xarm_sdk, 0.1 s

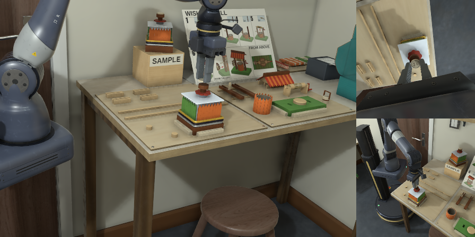R 423 -341 157, -1 1 -100, -33 -94 0, 25. Base. Camera -542 -953 507, 75 53 -39, 60 -79 7
arm.set_servo_cartesian([422.9, -340.9, 157.3, -179.8, 0.5, -19.1])
arm.set_gripper_position(190)
base.move(0.0, 0.0, 0.0)

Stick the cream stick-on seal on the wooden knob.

arm.set_servo_cartesian([428.1, -341.7, 154.1, -179.8, 0.3, -19.1])
arm.set_gripper_position(118)
